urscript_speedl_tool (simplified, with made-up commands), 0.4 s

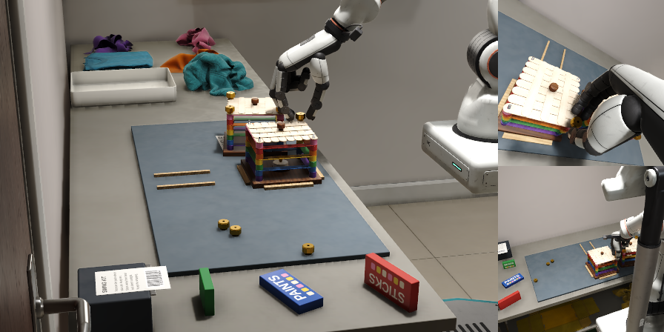R 119 572 1853, 1 100 0, -100 1 9, 26, tips 21 43 176, 33 90 178, 9 90 178, -14 57 94, -30 56 84. Base. Camera 711, 0 36 93, 100 0 0

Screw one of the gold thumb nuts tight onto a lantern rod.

speedl(in_tool([-0.001, 0.000, 0.000, 0.00, -0.01, -0.39]), a=5)
rq_move(208)
set_thumb([0.000, 0.000, 0.000])
set_index([0.000, 0.000, 0.000])
set_middle([0.000, 0.000, 0.000])
set_ring([0.000, 0.000, 0.000])
set_little([0.000, 0.000, 0.000])
set_base([0.000, 0.000, 0.000])
